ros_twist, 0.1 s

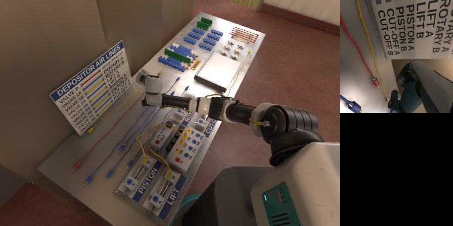R 401 -692 925, -31 -63 -72, 89 -45 1, 11, tips 17 28 106, 17 66 108, 6 44 74, -10 40 66, -22 39 59. Base. Camera 334 63 1688, -6 -58 -81, -100 0 7

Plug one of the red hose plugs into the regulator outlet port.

twist: {linear: {x: 0.006, y: -0.020, z: -0.117}, angular: {x: 0.05, y: 0.02, z: -0.08}}
gripper: {position: 0.012}
thumb: {thumb_x: 0.000, thumb_y: 0.000, thumb_z: 0.000}
index: {index_x: 0.000, index_y: 0.000, index_z: 0.000}
middle: {middle_x: 0.000, middle_y: 0.000, middle_z: 0.000}
ring: {ring_x: 0.000, ring_y: 0.000, ring_z: 0.000}
little: {little_x: 0.000, little_y: 0.000, little_z: 0.000}
cmd_vel: {linear: {x: 0.000, y: 0.000}, angular: {z: 0.00}}
